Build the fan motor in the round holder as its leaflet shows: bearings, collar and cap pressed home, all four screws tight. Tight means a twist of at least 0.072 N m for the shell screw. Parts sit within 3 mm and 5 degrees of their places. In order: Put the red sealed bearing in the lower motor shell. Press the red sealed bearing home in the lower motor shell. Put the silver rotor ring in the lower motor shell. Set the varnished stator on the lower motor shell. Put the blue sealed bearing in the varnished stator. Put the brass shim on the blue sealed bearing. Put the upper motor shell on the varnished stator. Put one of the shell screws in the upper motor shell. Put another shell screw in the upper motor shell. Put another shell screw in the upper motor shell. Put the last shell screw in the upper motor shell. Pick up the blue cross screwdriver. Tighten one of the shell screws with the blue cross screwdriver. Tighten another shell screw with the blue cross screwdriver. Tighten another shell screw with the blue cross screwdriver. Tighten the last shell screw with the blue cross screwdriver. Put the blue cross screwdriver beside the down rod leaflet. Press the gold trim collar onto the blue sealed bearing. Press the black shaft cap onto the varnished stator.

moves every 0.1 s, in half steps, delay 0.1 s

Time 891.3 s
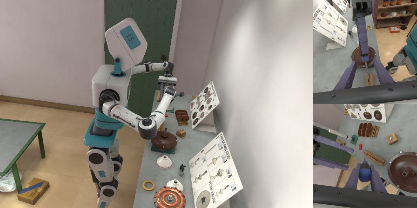C530 R536699589502574567518566427029e507666476 L537695601499571430400500501055e499674708

L498538462
L499530473
L500520480501500498460
L501512489501500498460
L499504497500500500460
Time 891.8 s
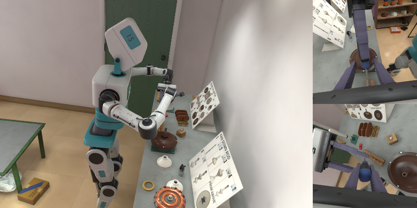C530 R536699589502574567518566427029e507666476 L536704592499571430400500502051e504679703

L500500500500500500460
hold
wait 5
R499500502499500502527
hold
hold
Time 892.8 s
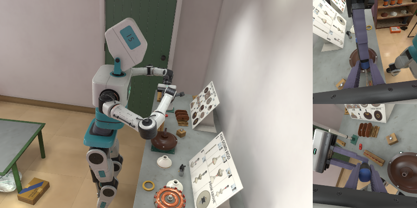C530 R536699589502574567518566427029e507666477 L536704592498571429400500502027e504679703

R498500499500500500500
hold
hold
R500492491
R499476478
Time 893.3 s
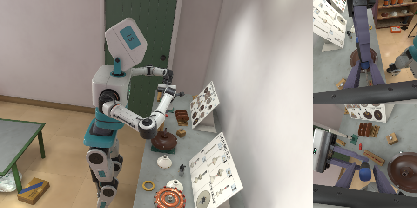C530 R536699589502574567518566427056e507666477 L536704592499571430400500502027e504679703

R499456460
R499440446
R499440446
R500452458
R500472476
